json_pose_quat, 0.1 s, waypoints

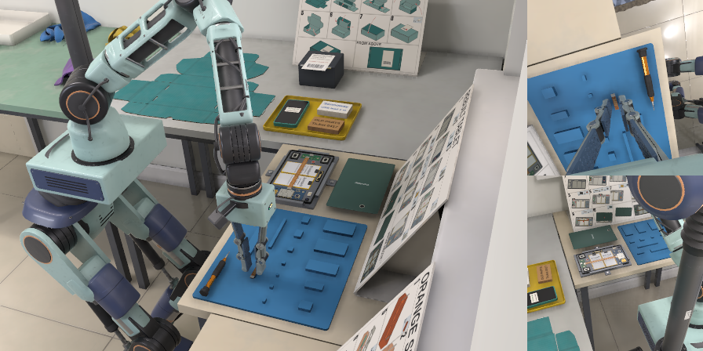R 482 -168 821, 0 0 -100, -100 0 0, 18. Base. Camera 889 -959 1642, -35 75 -57, 93 37 -8
{"arm": {"position": [0.482, -0.168, 0.821], "rotation": [0.001, 0.708, -0.707, -0.001], "gripper": 0.018}, "base": [0.000, 0.000, 0.000]}

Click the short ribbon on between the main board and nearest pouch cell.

{"arm": {"position": [0.482, -0.168, 0.812], "rotation": [-0.001, 0.711, -0.703, 0.002]}}
